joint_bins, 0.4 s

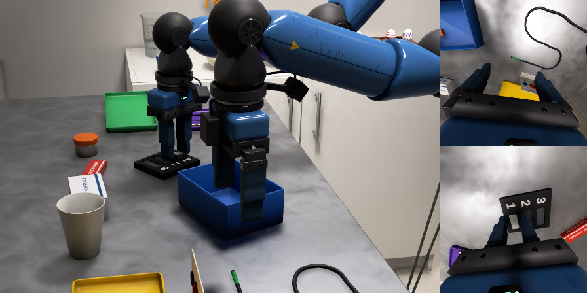R joints -3 37 62 0 -99 65, 649 -186 28, 0 0 -100, 89 46 0, 30. L joints 1 46 64 0 -110 -1, 679 229 128, 0 0 -100, 0 100 0, 94. Torso joints 737. Camera 970 1002 528, -30 -88 -37, -95 33 0

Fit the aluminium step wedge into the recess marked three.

128 128 128 128 128 128 1 128 128 128 128 128 128 255 128
